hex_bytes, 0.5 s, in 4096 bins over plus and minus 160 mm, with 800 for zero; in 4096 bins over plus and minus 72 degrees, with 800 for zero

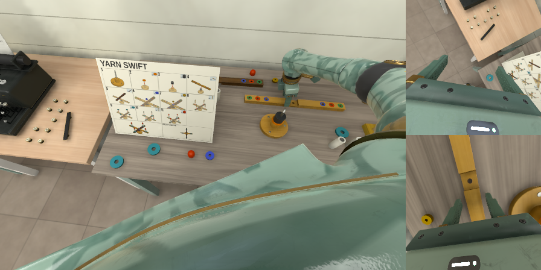R 387 602 508, 26 97 -2, -11 1 -99, 54. L -501 304 134, -35 86 36, 73 1 69, 110. Base. Camera 637, 0 89 47, 100 0 0

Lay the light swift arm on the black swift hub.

7D08058CD7FD7F2800837800800800800800800000800800800
